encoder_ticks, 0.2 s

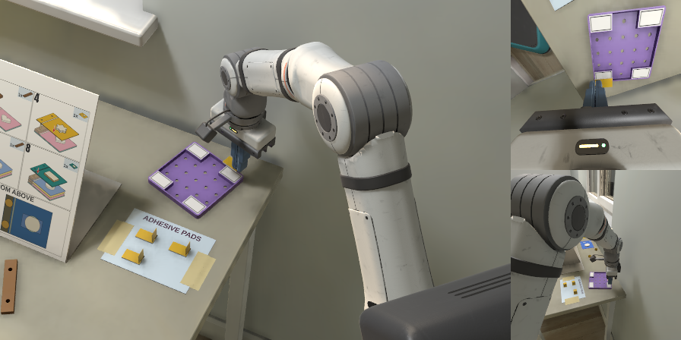R joints 7 36 95 -1 49 65, 626 -73 838, 1 -1 -100, 95 32 0, 0. Torso joints 401. Camera -157 452 1933, 53 -38 -76, -51 -86 7
2128,2455,3129,2038,2604,2783,0,401

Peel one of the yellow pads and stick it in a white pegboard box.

2125,2466,3133,2038,2588,2787,0,401
